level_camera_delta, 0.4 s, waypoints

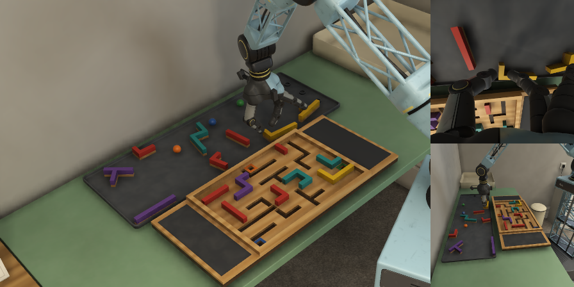R 71 1171 1596, 7 100 4, 81 -9 57, 21, tips 0 -23 176, 30 125 157, 0 21 178, -30 124 157. Base. Camera 1231, -4 61 79, 100 7 0

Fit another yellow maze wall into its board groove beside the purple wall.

R501516499500501500499t500500500i500500500m500500500r500499501 B500500500
